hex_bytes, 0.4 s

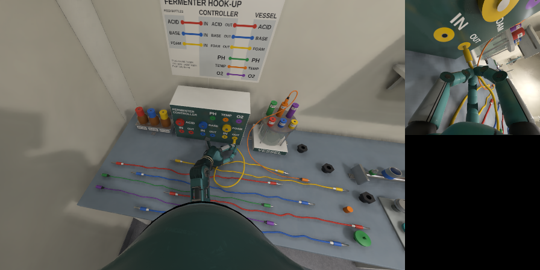R 155 642 417, 87 14 47, 48 -46 -74, 0, tips 0 -4 152, 9 5 152, -6 4 153. Base. Camera 695, 0 79 62, 100 0 0

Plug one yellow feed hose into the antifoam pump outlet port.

85D7C68408278257F1C518008008008008008008008008007FF8007FD
